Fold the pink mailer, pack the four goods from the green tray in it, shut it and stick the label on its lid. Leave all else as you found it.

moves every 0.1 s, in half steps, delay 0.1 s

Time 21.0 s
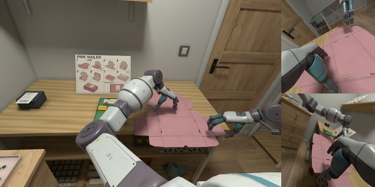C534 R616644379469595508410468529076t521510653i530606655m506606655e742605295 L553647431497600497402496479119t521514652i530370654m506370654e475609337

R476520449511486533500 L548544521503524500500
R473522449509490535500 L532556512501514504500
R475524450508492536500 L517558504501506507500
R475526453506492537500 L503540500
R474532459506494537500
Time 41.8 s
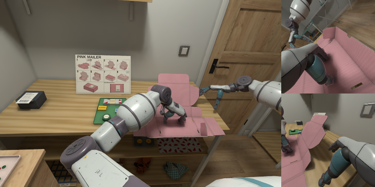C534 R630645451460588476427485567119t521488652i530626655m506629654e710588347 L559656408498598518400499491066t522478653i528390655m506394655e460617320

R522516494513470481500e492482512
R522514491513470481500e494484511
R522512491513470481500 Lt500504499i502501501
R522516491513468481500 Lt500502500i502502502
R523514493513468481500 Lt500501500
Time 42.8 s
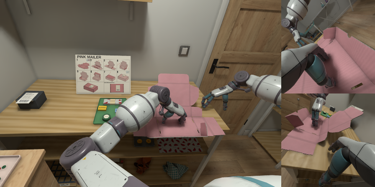C534 R644652444503599490401505514119t521488652i530626655m506629654e709581350 L559656409499598517400501491086t521495653i529389654m506389654e460617319

R474506483509478486500e501488501
R477506489503488492500e499494501
R492504499500496497500e499496501
hold
hold
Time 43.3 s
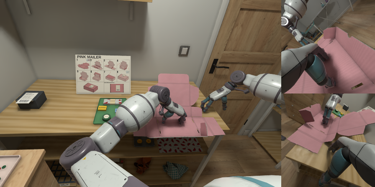C534 R641653441513599497401513502119t521488652i530626655m506629654e709580350 L559656409499598517400501491086t521495653i530389654m506389654e460617319

hold
hold
R499506508
R501506510
hold
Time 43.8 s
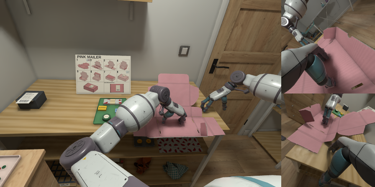C534 R641653441513599497401513502119t521488652i530626655m506629654e709580351 L559656409499598517400501491086t521495653i530389655m506389654e460617319

hold
R493504504
R462502491500502500500
R432498472500504500500
R445480453501504501500e525488483
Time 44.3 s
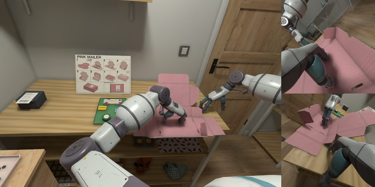C534 R634652438513599497401513503118t521488652i530625655m506629654e709580351 L559656409499598517400501491086t521495653i530389655m506389654e460617319

R474460437501502504500e549476468
R473454430501502504500i501511497
R459460435503502503500i501508497
R439470452503502503500
R424484468501502504500i500501500e492492509 Li502502502
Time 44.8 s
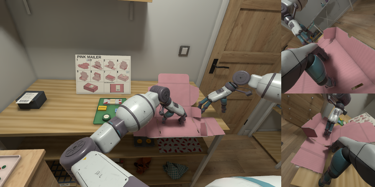C534 R623641422510599500401510506119t521488652i530630653m505628654e718575344 L559656409499598517400501491086t521495653i530389655m506389654e460617319

R414502491501502504500i500498501
R413516510502502506500
R422536532502502506500m501501500
R439546546504502504500 Li502502500
R465534536
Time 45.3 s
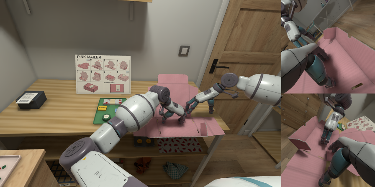C534 R602646424507600502401506509119t521488652i530628654m506628654e708579352 L559656409499598517400501491085t521495653i530389656m506389654e460617319

R492512515
R521486487500500500500e523482487 Li502502500
R544470469499498499500m499501500
R563470471495498497500
R570480483495498497500m499500500
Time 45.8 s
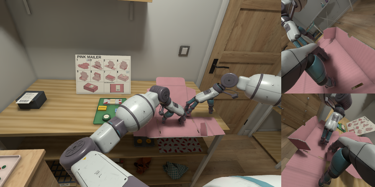C534 R608642420507600502401507508119t521488652i530628654m506629655e713576348 L559656409499598517400501491086t521495653i530389654m506389654e460617320

R577490496495498497500
R575494503496496496500t500505501i500498501m500498500e534486472 L493536501t500499500i501503501m500502500
R544484496504494499500t500509501i500494500m500495500e530482476 L482500500498502515500i500503501m500501500
R507470483514492501500t500511501i500491500m500492500e527480476 L466464498498502513500t500495500i500506501m500502500
R477462475518490500500t500511500i500490500m500490500 L438448488500500503500t501488500i500512500m500504500
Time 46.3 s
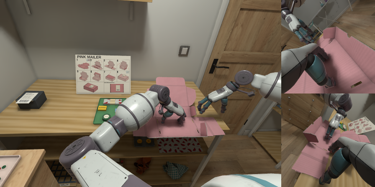C534 R622637418508600506400508504105t521497653i530621655m506624654e723573340 L556653409496599516400498492082t521494653i530392655m506390655e458615320

R462462472518490500500t500504500i500491500m500489500 L412454473498500491500t501480499i500513499m500507499
R446478475513492502500t500504500i500495500m500495500 L396478464495498486500t500502500i500497500m500501500
R436488488507496502500t500503500i500496500m500495500 L396482467495496483500m500498500
R431500494501496501500i500501500m500499500 L400490466494496478500
R431502497500496500500t500511500i500495500m500496500e461500537 L407494465493496471500m500498500e439486410
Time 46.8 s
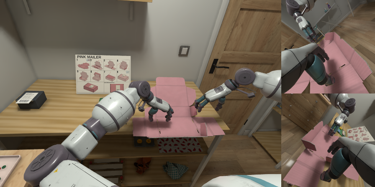C534 R608630414507598517400507498088t521504653i530612655m506613654e720572343 L531644400510599514401511490078t521491654i530393655m506393654e441609301

R431502494500496500500t500501500i500498500m500498500e458500537 L426498461495494467500
R430500493501496501500t500505500i500496500m500497500e457502536 L444502461498490464500
R430502493501496501500t500496500i500501500m500499500e460502533 L458506462498490464500
R431504494 L464508465498490464500
R435510496500496500500t500496500 L470510466498492464500
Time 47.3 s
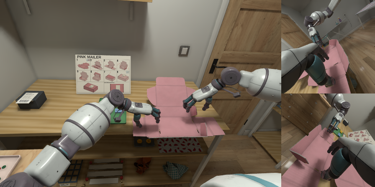C534 R589630412506598517400507495083t521507654i530610655m506611654e708572353 L518643390539591514410541482080t521492654i530392655m506392654e431610279

R441522496 L473512463499492463500
R458542497501498501500 L483512459499494463500
R479560497e484528503 L491514457499496463500
R496572498e493530498 L503516455501498462500
R500572500e495530497 L513518454502498463500
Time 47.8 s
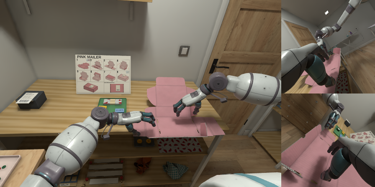C534 R579642412506598518400507493085t521506654i530610655m506611654e701578356 L515645380566573517430568479080t521492654i530392655m506392654e432617262

R500574500e496534496 L516522451502500463500e539570444
R500564500 L514518456504500465500e551580446
R501542499 L509516471501500477500e540558464
Le519524488
R501500501500500500500 L501500499
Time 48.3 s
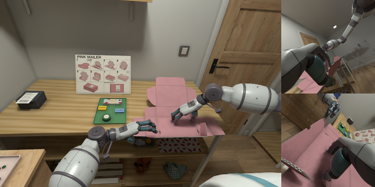C534 R580654412505598518400506493085t521506654i530610655m506611654e700583355 L519647371581556519447583481080t521492654i530392655m506392654e441631252

L501504499499502499500
hold
L500502500500500500500
hold
hold
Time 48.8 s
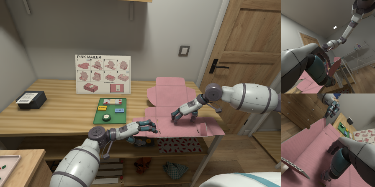C534 R580655412505598518400507493085t521506654i530610655m506611654e700584356 L519648371581556519447583481080t521492654i530392655m506392654e441632252

R501500499
R502498496
hold
R500498497 L500500500
hold
hold
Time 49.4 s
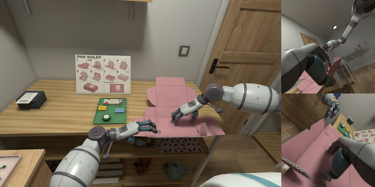C534 R580654411505598518400507493085t521506654i530610655m506611654e701583355 L519648371581556519447583481080t521492654i530392655m506392654e441632252

R499514501 L515500502
R497528500 L534500505
R499536499 L544500504e508510512
R500546500 L542498511e506506519
R501546501i501504500 L527478537500504500500
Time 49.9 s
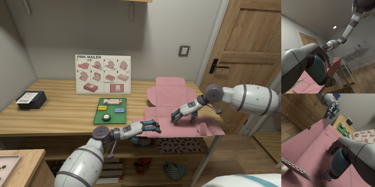C534 R579656411502598518400503493083t521505654i528607654m506611654e701586354 L526647371581556518447583481080t521492654i530392655m506392654e443633254

L516456563500508500500
Ri503507501 L522446574500512500500
L543450566499514501500
Ri503509501 L565462549500514500500e526504584
L579478532500514500500e530508570
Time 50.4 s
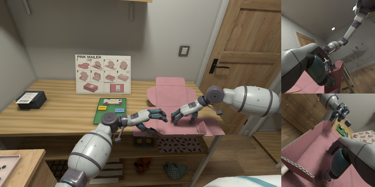C534 R579656411499598517400500493083t521505654i529606654m506611654e701587354 L535636385582556511445583486082t522494653i530392655m506392654e448634276

Ri503510500 L584502511500514500500e535518549
Ri503511500 L581518492499514499500t500497499e535522530
Ri503511500 L569536469499514499500e527524506
Ri503512500 L551544458500512500500t500498500e519522491
L526532472500508500500e511514488
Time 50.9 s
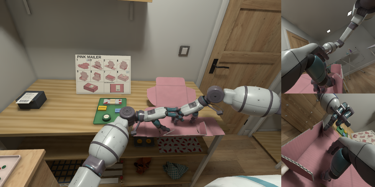C534 R579656411499598517400500493083t521505654i529608654m506611654e702587354 L556639382583556499444583493079t521491653i530392655m506392654e455639283

Ri504512500 L503510497499502499500e503504497
Ri504513500 L474482531499494499500e491490505
L446462553499486499500t502502500e481480506
Ri503513499 L418460549500482500500e468474491
Ri503513499 L403478532499484501500t501503500i500498499m500499500e461472474
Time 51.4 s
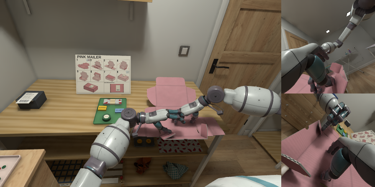C534 R580656411499598517400500493084t521505654i530609655m506611654e702587353 L551636386583556503444583491079t521491653i530392655m506392654e452636282

Ri503514499 L411496526499486511500t500506500i500495499m500495500e456462480
Ri503514499 L429508525500490524500t500509500i500492500m500492500e456450496
Ri503515499 L449514529499494533500t500511500i500490500m500490500e460444512
L460516533498496537500e465442523
Ri503516498 L461518534496496538500t500504500m500496500e469444528
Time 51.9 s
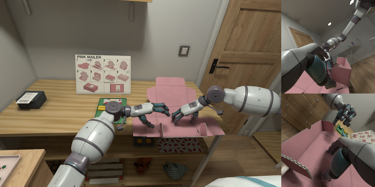C534 R579656411499598517400500493084t521505654i530609655m506611654e702587353 L531636392570570510431571485100t521502653i530382655m506382654e442624282

L458518534496496538500e474446531
Ri503516498 L454516538496498538500t500503500i500496500m500496500e481448536
L452514542496500538500t500506500i500494500m500493500
Ri503516498 L447512549495500539500t500507499i500493500m500492500
L443512553493500538500
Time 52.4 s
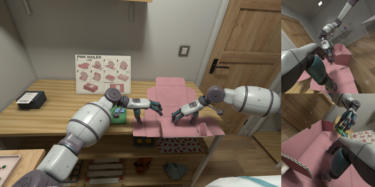C534 R580656411499598517400500493084t521505654i530609655m506611654e702587354 L519640400542590508411543482114t521509653i530375654m506375654e437611293

Ri503517498 L438510557492502536500
L437512556491502538500
L438512557491502538500
L441512557491502538500
L441514560491502538500
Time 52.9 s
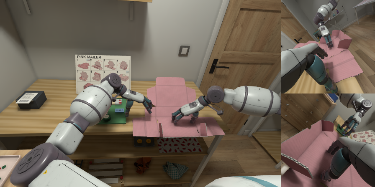C534 R580656411499598517400500493085t521505654i530610654m506611654e702587354 L502643413510600500402510481119t521512652i530372654m506372654e442602309

L446522566492502536500e534466569
Ri503517499 L465538579496502525500e548480572
L492552587e562496573
Ri503518498 L535544570
L564522539
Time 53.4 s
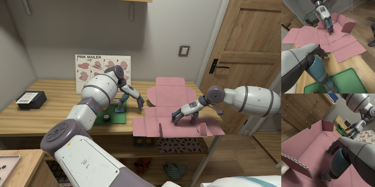C534 R580656411499598517400500493085t521505654i530610655m506611654e702587353 L492651431489599494402488483119t521512652i530372654m506372654e455598327

L557480495500500500500
L529450461499498499500
Ri501507500 L528444441499498496500
Rt500504500i500498501m500498500 L543456440498498494500i501498499
Rt500508500i500494501m500497500 L564474451496498493500e481502479
